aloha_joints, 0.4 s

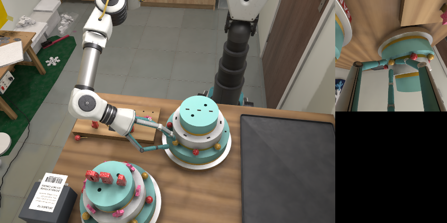R joints 83 41 -112 49 -22 79 16, 635 -168 925, -16 79 -60, -83 22 51, 28, tips 0 -20 199, 18 10 199, -18 10 199. Torso joints 371. Base. Camera 1039 -29 1638, -58 -20 -79, -27 96 -4
[1.441, 0.724, -1.947, 0.854, -0.391, 1.381, 0.276, 0.16, 0.000, -0.020, 0.199, 0.018, 0.010, 0.199, -0.018, 0.010, 0.199, 0.371, 0.000, 0.000, 0.000]

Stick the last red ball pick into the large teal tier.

[1.559, 0.778, -1.999, 0.762, -0.599, 1.464, 0.079, 0.16, 0.000, -0.021, 0.199, 0.018, 0.010, 0.200, -0.018, 0.010, 0.200, 0.371, 0.000, 0.000, 0.000]
